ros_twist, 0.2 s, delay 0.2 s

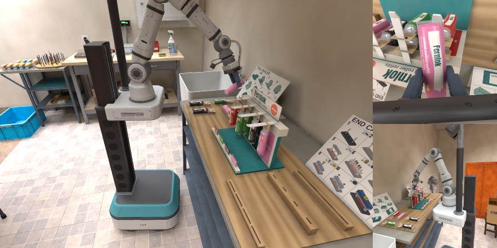R 590 -92 1122, 40 -23 -89, -21 92 -34, 36. Base. Camera 316 -1125 1491, 0 86 -51, 100 -1 -1

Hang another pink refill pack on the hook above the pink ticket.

twist: {linear: {x: -0.091, y: -0.217, z: -0.004}, angular: {x: 0.18, y: -0.66, z: 0.08}}
gripper: {position: 0.033}
cmd_vel: {linear: {x: 0.000, y: 0.000}, angular: {z: 0.00}}
